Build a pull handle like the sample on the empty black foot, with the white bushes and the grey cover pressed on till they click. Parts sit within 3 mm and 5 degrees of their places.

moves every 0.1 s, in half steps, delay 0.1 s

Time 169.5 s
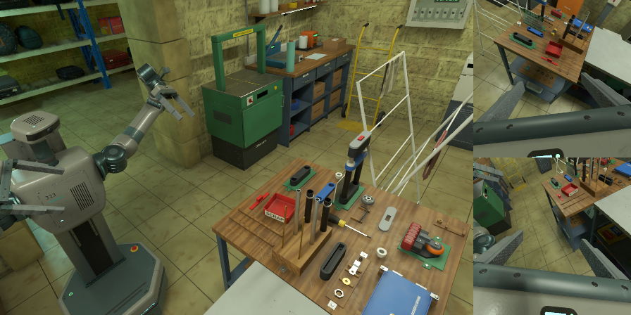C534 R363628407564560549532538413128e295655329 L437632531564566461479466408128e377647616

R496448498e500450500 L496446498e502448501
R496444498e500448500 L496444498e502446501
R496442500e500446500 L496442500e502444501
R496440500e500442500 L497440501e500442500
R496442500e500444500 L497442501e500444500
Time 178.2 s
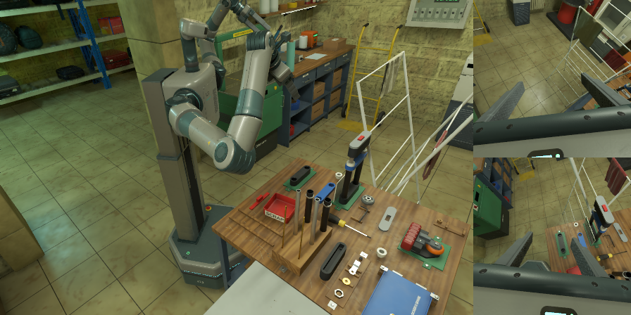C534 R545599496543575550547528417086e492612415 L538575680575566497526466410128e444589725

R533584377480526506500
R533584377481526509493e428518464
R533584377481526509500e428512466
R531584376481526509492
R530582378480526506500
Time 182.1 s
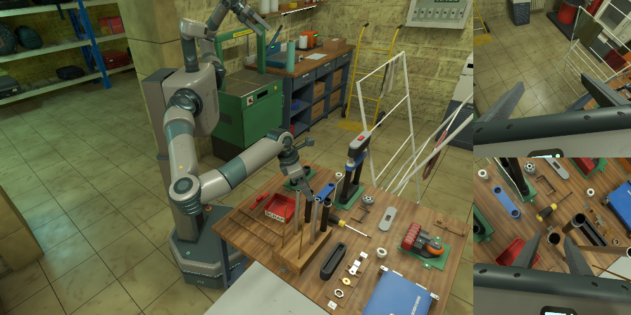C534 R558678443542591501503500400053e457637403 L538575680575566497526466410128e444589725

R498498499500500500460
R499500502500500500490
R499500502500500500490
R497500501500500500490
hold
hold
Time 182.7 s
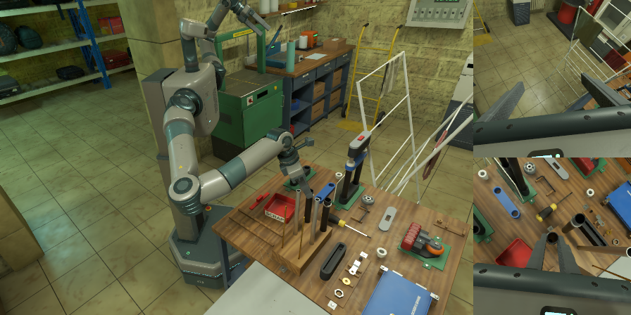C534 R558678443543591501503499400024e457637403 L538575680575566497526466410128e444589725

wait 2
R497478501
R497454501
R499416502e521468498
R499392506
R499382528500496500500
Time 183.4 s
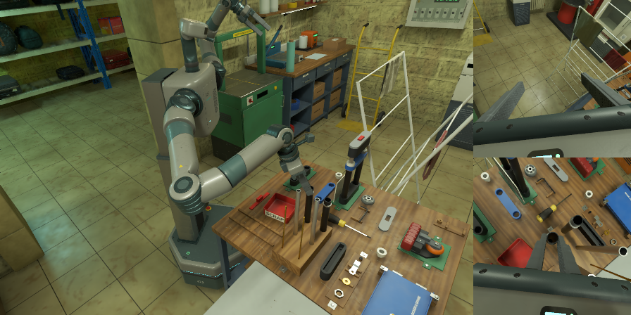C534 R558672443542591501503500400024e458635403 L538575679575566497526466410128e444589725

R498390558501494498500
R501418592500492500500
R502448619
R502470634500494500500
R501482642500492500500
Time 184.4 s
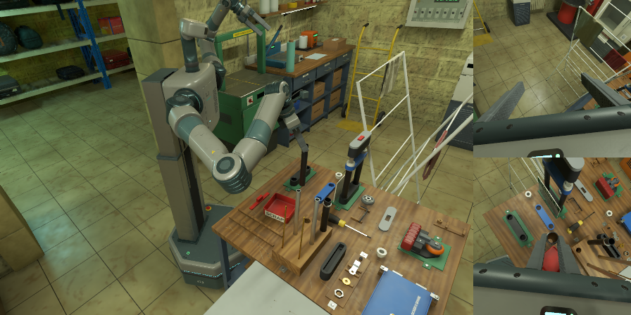C534 R559651484542591504511500401024e492626415 L538575680575566497526466410128e444589725

R500488644500492500500e600442575
R501488642500492500500e600446586
R501488642e599454594
R501496641502494501500e589448596
R500508633503492499500e578460596
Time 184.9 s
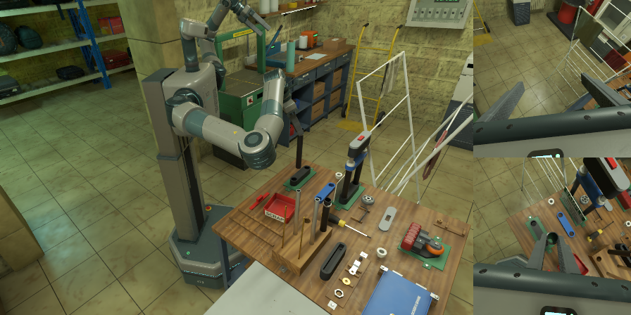C534 R560649513542591506516499401024e512616431 L538575680575566497526466410128e444589725

R499542607501492498500e559496574
R497572575501492498500e538532552
R497582540
R497574516502496501500
R496546505
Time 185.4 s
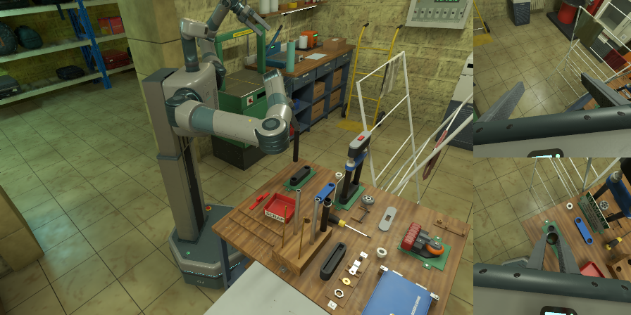C534 R561657533542590508520500402024e524615445 L538575680575566497526466410128e444589725

hold
hold
hold
hold
hold
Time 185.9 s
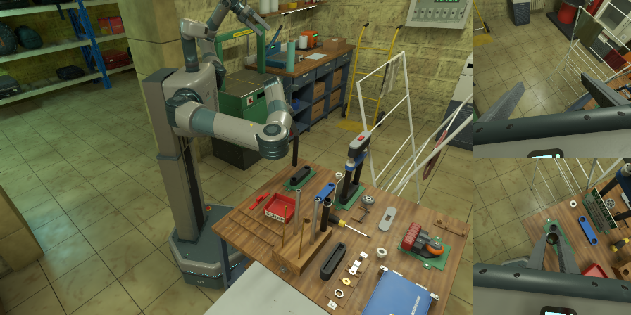C534 R560663534541591509521500402024e524619445 L538575680575566497526466410128e444589725

hold
R497498497
R497498497
R498498495
R498498495
hold
R497498497
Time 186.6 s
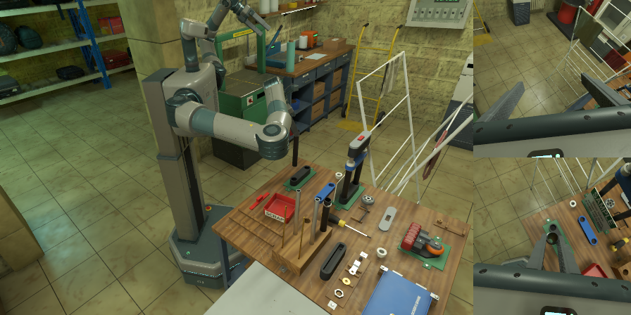C534 R561664533541591509521500402024e523619445 L538575680575566497526466410128e444589725

hold
hold
R515500500
R536502503
R562504508
R579508509
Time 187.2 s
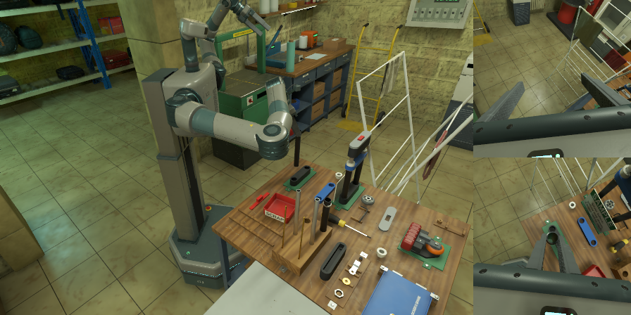C534 R564664534541591509521500402024e523620445 L538575680575566497526466410128e444589725

R577512510
R560514507
R536510503
hold
hold
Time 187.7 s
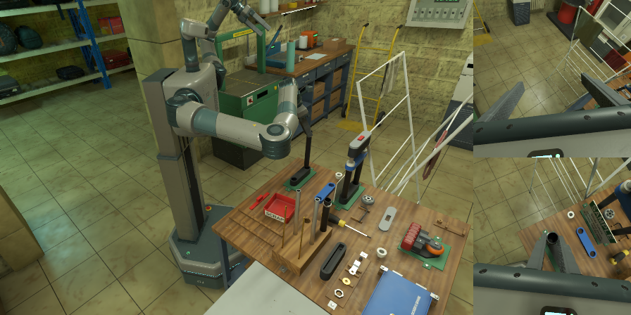C534 R577667535541591509521500402024e526621449 L538575680575566497526466410128e444589725

hold
hold
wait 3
R496498500
hold
hold
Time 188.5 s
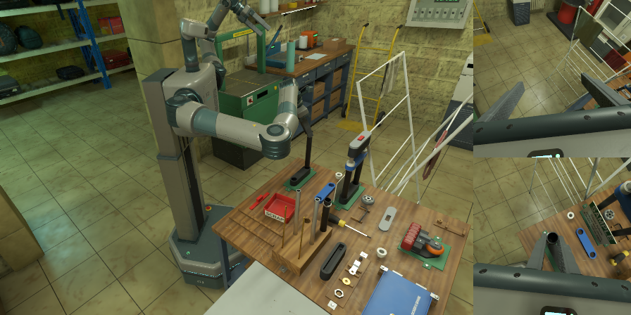C534 R577667535541591509521500402024e526622449 L538575680575566497526466410128e444589725

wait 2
R498500499
R498504499
R498506499
R498508499
R499510497
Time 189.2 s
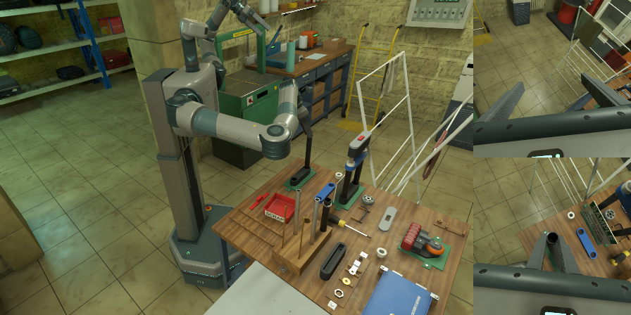C534 R577668536541591509521500402024e526622449 L538575680575566497526466410128e444589725

R497512497
R497512497
R496512498
R498512499
R498512499
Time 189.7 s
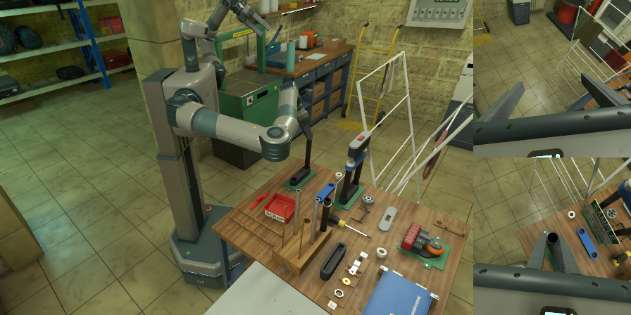C534 R577670535541591509521500402024e526624449 L538575680575566497526466410128e444589725

R498512499
R496512498
R496512498
R496512498
R496514498
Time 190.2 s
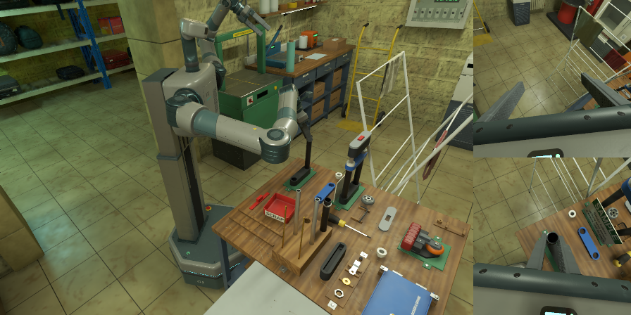C534 R577673536541591509521500402024e525626449 L538575680575566497526466410128e444589725

R498514499
R498510499
hold
hold
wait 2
R496500498500500500517
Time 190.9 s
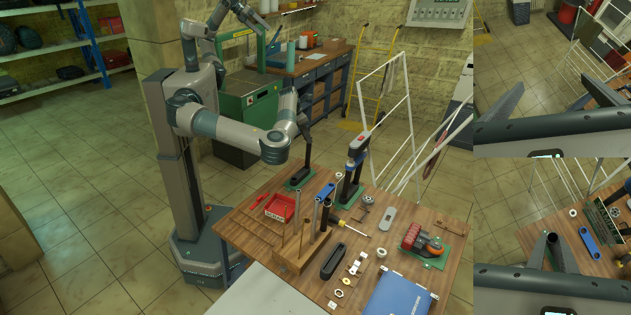C534 R577675536541591509521500402024e525628449 L538575680575566497526466410128e444589725

hold
R498500499
hold
hold
hold
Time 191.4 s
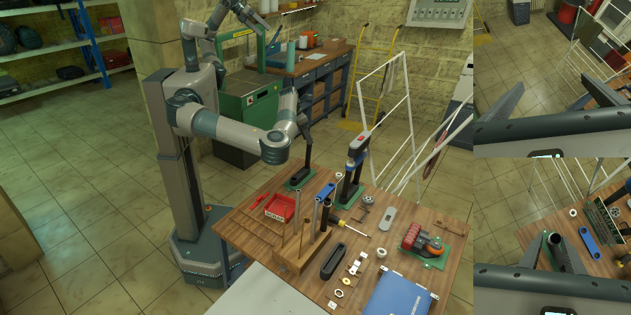C534 R577676536541591509521500402041e525628449 L538575680575566497526466410128e444589725

hold
hold
hold
hold
hold
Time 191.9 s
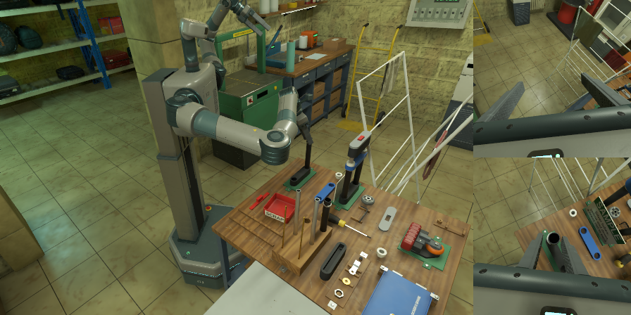C534 R577676536541591509521500402041e525628449 L538575680575566497526466410128e444589725

hold
hold
hold
hold
R496476498
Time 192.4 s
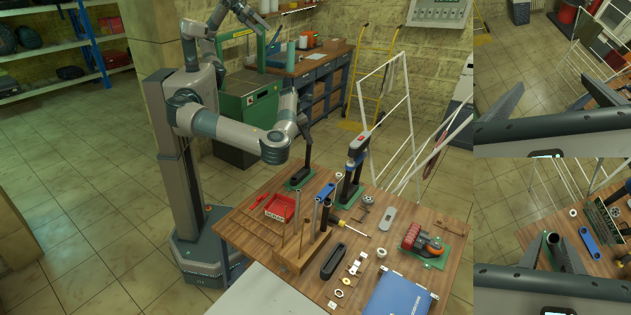C534 R577676536541591509521500402041e525628449 L538575680575566497526466410128e444589725

R497450497
R498416486501502498500e502446496
R496396470501504498503e495432482
R495406432501506498500e475440458
R493432396500508500500e452460431
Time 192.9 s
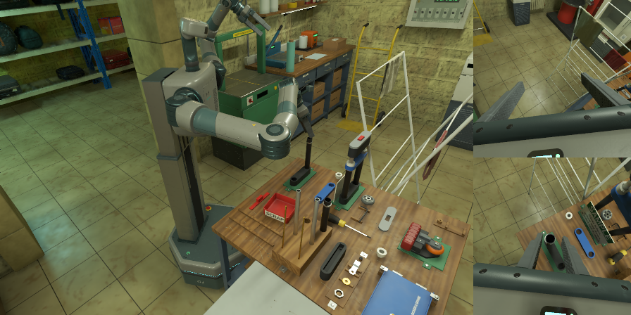C534 R577663533542590509520500402044e525621448 L538575680575566497526466410128e444588725

R493458368500508500500e428480405
R492478354500508500500
R492488350500508500500
R492492350500506500503
R492492350500506500500
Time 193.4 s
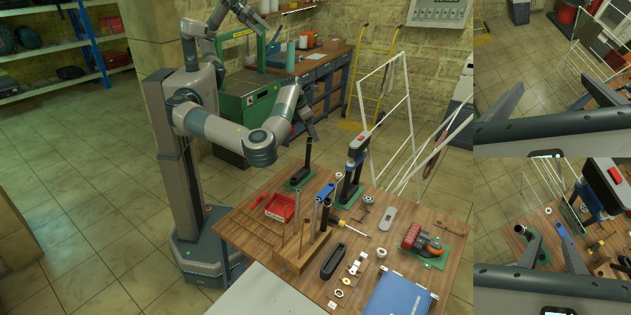C534 R576656507542590507515500401044e512616431 L538575680575566497526466410128e444589725

R493492348500506500500
R491492347500508500500
R492492345499508497503
R491492347499508497500
R490494349498508499500e407496448
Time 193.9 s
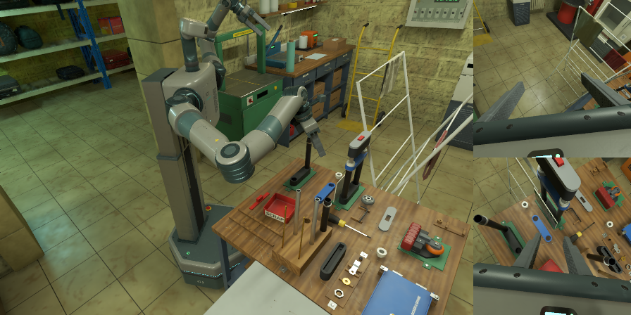C534 R575655477543590505511500401050e492617415 L538575680575566497526466410128e444589725

R492492350500508500500e411492454
R492492350500508500500
R493494348
R493500353499508497503
R492528370499508497500
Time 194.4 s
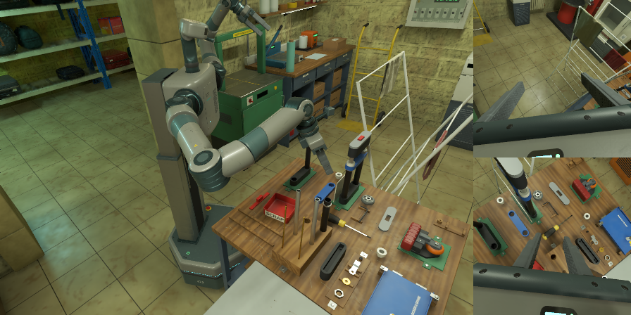C534 R574654448543590503506501400050e475617406 L538575680575566497526466410128e444589725

R494554395499508497500
R495570432498506499500
R496566463
R498546486
R497524497
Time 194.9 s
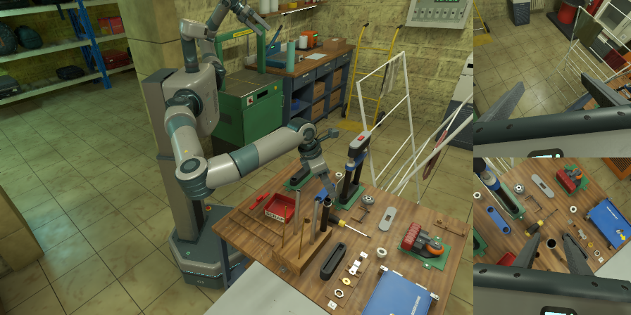C534 R573665431544590501502500400053e465621403 L538575679575566497526466410128e444589725

hold
hold
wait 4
R499498502
hold
hold
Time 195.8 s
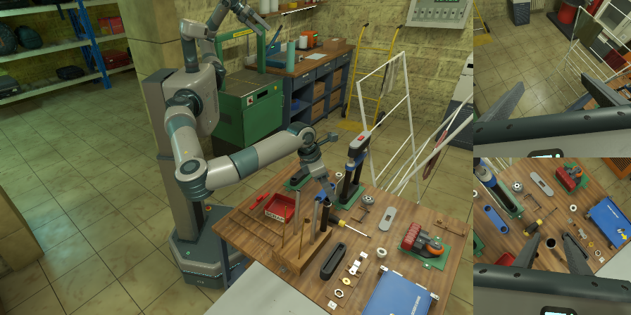C534 R573667431544590501502500400053e464622403 L538575680575566497526466410128e444589725

hold
R499518502
R500538500500502500500
R500552500
R500552500
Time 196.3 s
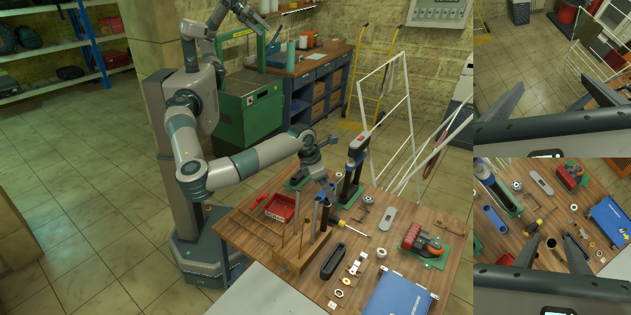C534 R573670431544590500501500400053e464623403 L538575680575566497526466410128e444589725

R498536499
hold
hold
hold
hold
R497498501500500500460
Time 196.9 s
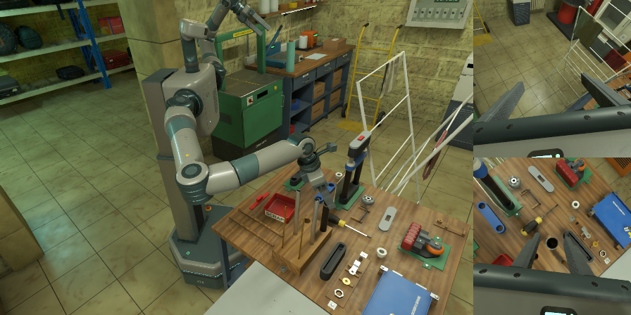C534 R573676431544590500501500400053e464625403 L538575680575566497526466410128e444589725

R497498501500500500460
R497498501500500500465
hold
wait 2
R498476499
R498450499e503476499
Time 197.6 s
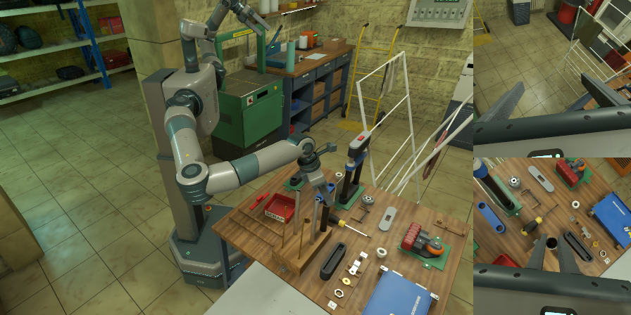C534 R573676431544590500501500400024e464625403 L538575680575566497526466410128e444589725

R499412502
R496386509
R491382535500498500500
R485394568
R481426603
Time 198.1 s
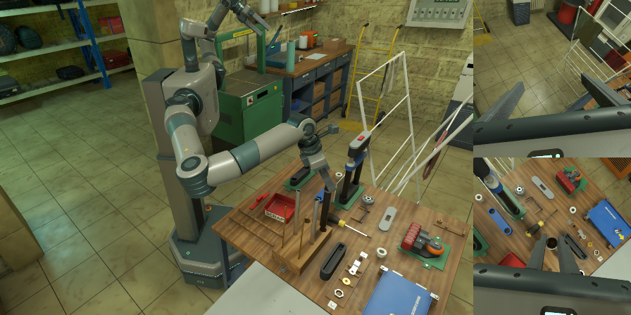C534 R573658433544590500501500400024e466619403 L538575680575566497526466410128e444589725

R477456627500498500500
R473478641
R473488645502496501500e560490522
R472490647e569488528
R472492647e578484537
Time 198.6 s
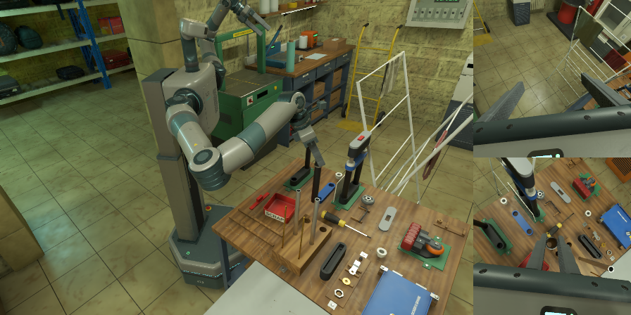C534 R569651459544590501502500400024e475616406 L538575680575566497526466410128e444589725

R470492647
R470492647500498500500
R470492647
R472494647500496500500
R472498647
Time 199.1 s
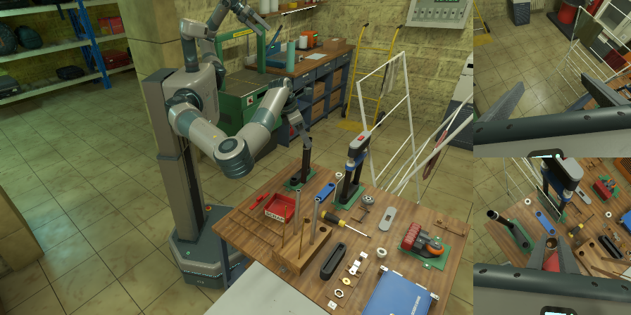C534 R564650488544590501504500400024e492613415 L538575680575566497526466410128e444589725

R473510641
R476542614502496501500e578512567
R482574581
R487584545
R491576520
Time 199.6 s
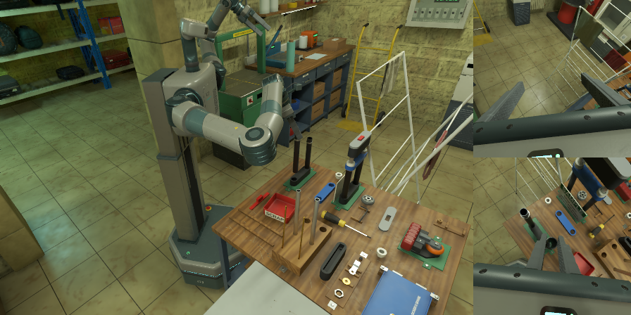C534 R560657512544590502506500400024e510613429 L538575680575566497526466410128e444589725

R495550507
hold
hold
hold
hold
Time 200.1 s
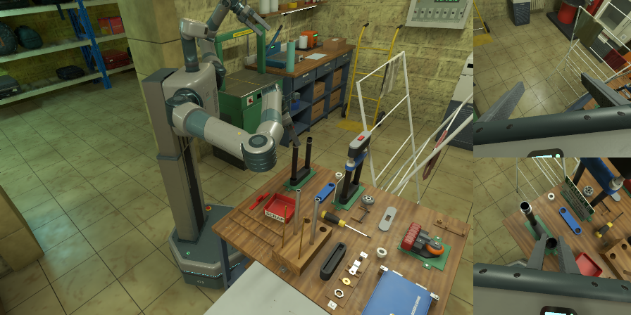C534 R559665514544590503506500400024e511620431 L538575680575566497526466410128e444589725

hold
hold
hold
R497498497
hold
R495498496
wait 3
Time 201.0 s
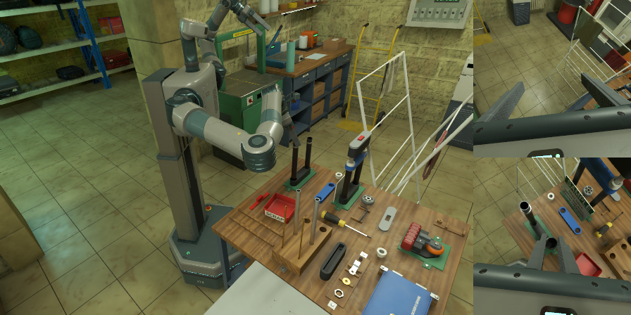C534 R559665514543590503506500400024e511620430 L538575680575566497526466410128e444589725

hold
R498500499
R501504498
R501508498
R501510498
R498510499
R496512498
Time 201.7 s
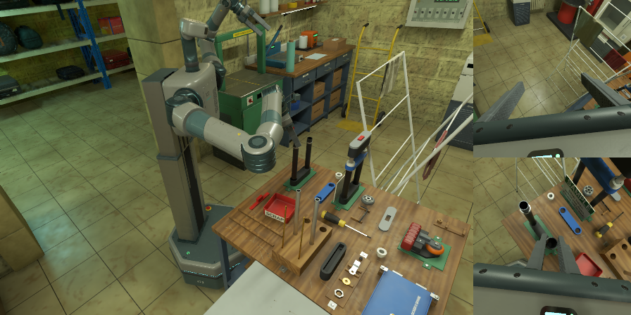C534 R560666513543590503506500400024e511621430 L538575680575566497526466410128e444589725

R496512498
R496512498
R498512499
R498512499
R498514499
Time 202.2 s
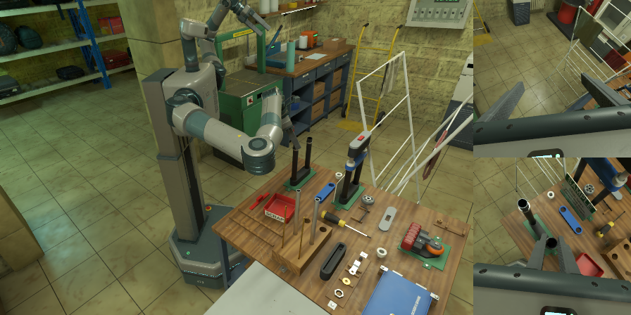C534 R559669513544590503506500400024e511623430 L538575680575566497526466410128e444589725

R496514498
R496514498501500498500
R496512498
R498512499
R498512499
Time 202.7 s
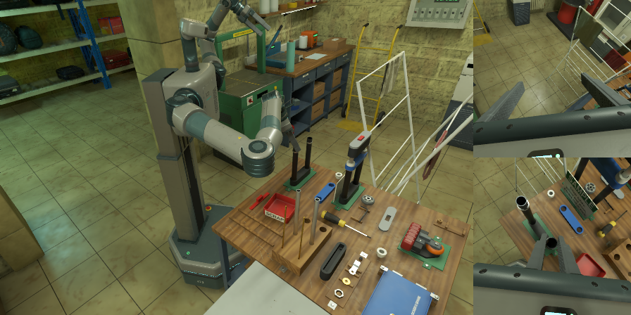C534 R559672513544590503506500400024e510625430 L538575680575566497526466410128e444589725

R498510499
hold
hold
hold
R496500498500500500517
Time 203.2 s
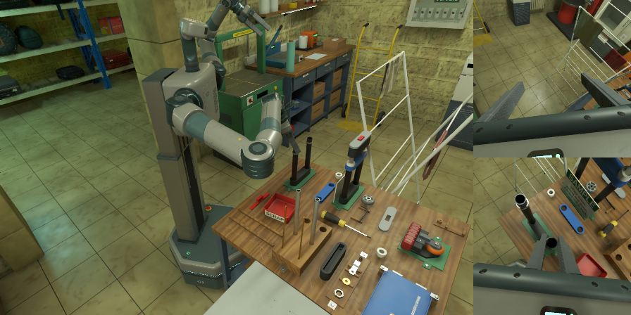C534 R559674513544590503506500400024e510627430 L538575680575566497526466410128e444589725

hold
hold
hold
hold
hold
